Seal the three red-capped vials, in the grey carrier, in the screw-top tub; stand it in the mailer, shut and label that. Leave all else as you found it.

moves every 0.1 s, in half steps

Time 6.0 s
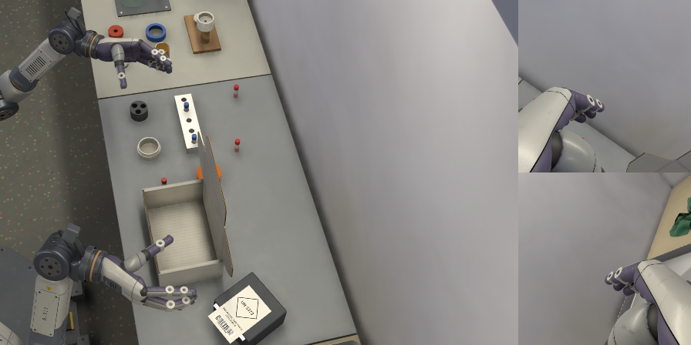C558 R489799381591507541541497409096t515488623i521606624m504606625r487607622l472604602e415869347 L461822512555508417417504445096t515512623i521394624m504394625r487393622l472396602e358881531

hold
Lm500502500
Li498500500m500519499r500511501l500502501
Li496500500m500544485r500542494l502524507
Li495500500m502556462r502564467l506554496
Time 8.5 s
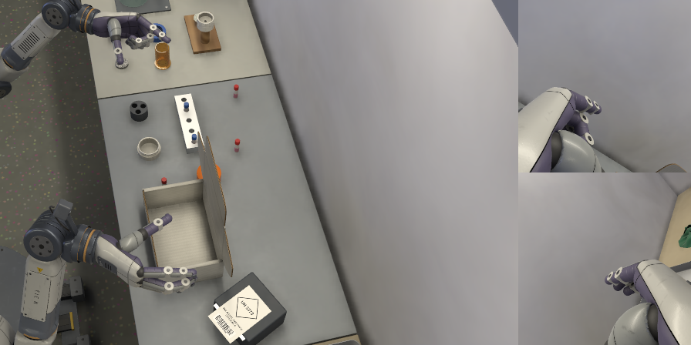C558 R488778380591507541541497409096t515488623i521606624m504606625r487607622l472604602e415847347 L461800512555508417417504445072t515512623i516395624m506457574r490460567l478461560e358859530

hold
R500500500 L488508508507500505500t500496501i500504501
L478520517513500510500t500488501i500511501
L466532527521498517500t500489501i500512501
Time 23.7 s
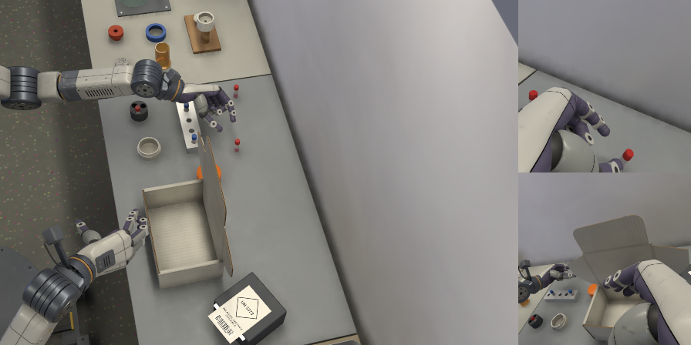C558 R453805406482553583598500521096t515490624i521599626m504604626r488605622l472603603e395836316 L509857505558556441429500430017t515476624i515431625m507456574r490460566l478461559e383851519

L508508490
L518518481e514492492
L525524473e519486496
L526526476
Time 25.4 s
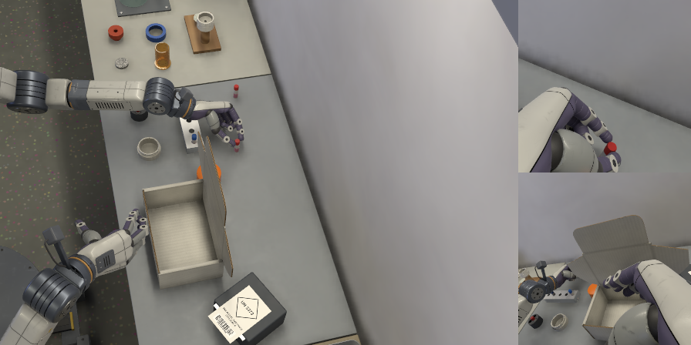C558 R453805406482553583598500521096t515490624i521599626m504604626r488605622l472603603e395836316 L516864498558556441429500430004t515468624i516441626m507456574r490460566l478461559e388848514

Lt500496500i501506500
Lt500498499i500504498
Lt500492497i501509496m500500498r500500498l501500499
Lt501487495i502513494m500500497r500500497l501499497
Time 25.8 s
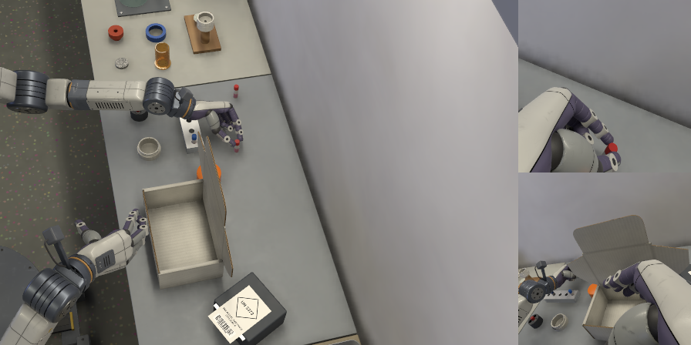C558 R453805406482553583598500521096t515490624i521599626m504604626r488605622l472603603e395836316 L516864498558556441429500430002t515468624i516443626m507456574r490460566l478461559e388848514

Lt501486495m500500497
Lt502486496m500500497r500500497
Lm500500497r500500497l501500498
Lm500500497l500500498
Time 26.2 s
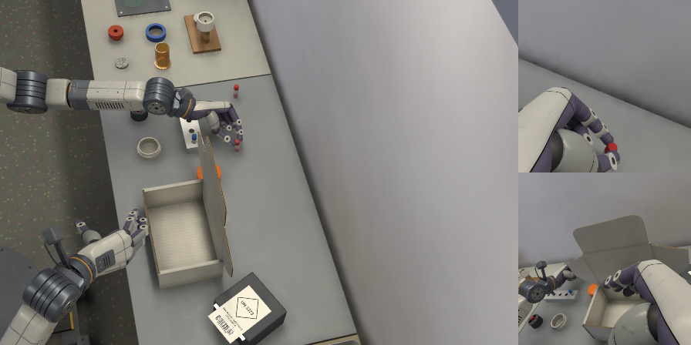C558 R453805406482553583598500521096t515490624i521599626m504604626r488605622l472603603e395836316 L516864498558556441429500430001t515466624i516444625m507456570r490460562l479460556e388848514

Lm500500497r500500497l500500498
hold
L500490500m500500497r500499497l500499498
L499470502
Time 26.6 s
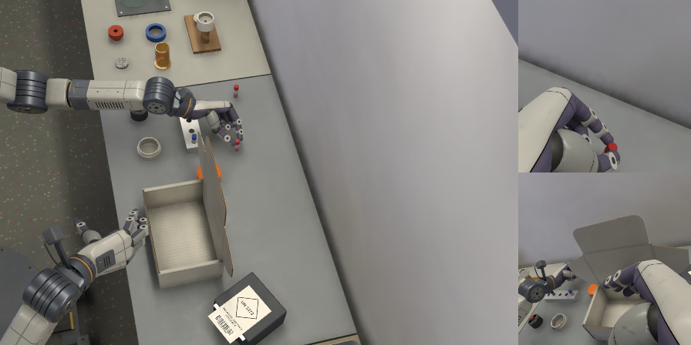C558 R454805406482553583598500521096t515490624i521599626m504604626r488605622l472603603e395836316 L516863498558556441429500430001t515466624i516444625m507456566r490460559l478459553e388848514

L483458511500508500500
L453458522500520500500m500500497r500499498l500499498
L425470538502530501500
L410478544500536500500
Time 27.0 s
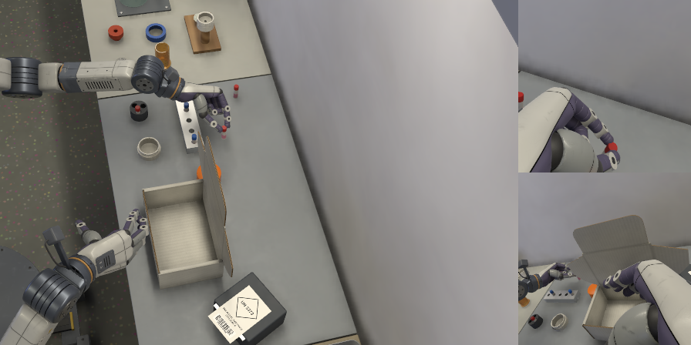C558 R453805406482553583598500521096t515490624i521599626m504604626r488605622l472603603e395836316 L505855503549557434419501441001t515466624i516444625m507456563r490459557l478458551e383848524

L404484544500540500500
L402486543499542502500m500499500r500499499
L401486545499542502500
L400484547498542499500
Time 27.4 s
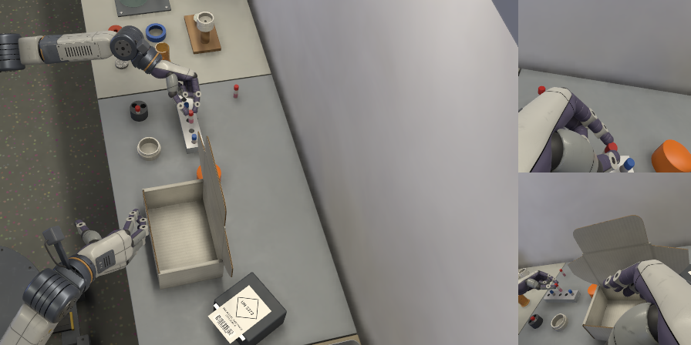C558 R454805406482553583598500521096t515490624i521599626m504604626r488605622l472603603e395836316 L484852512528557423406500466001t515466624i516444625m507455563r490458556l478458551e369845541

L404486544498542499500
L409486542500540500500
L422488536500534500500
L440490528500526500500
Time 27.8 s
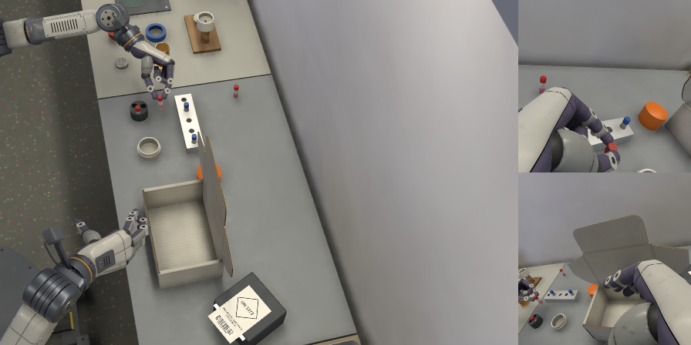C558 R453805406482553583598500521096t515490624i521599626m504604626r488605622l472603603e395836316 L466849520509557418401500490001t515466624i516444625m507455563r490458556l478458551e359842549

L463496518500516500500
L484498509497508501500
hold
L500500500500502500500
